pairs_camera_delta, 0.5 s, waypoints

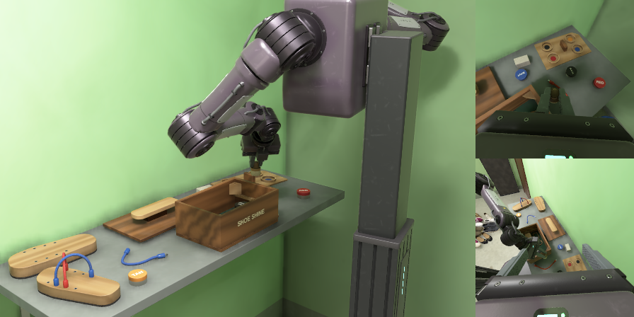R 124 -323 1781, -69 72 -3, -43 -38 82, 110. L 57 11 1803, -11 54 83, 98 -6 17, 16. Base. Camera 729, 0 -95 -31

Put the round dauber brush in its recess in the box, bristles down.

R: position x=+0 y=+0 z=+0 rotation rx=+0.1 ry=+0.1 rz=-0.1 | L: position x=-83 y=+41 z=-71 rotation rx=-0.2 ry=-7.3 rz=-2.5 grip=-8 | base forward=+0 left=+0 turn_left=+0.0
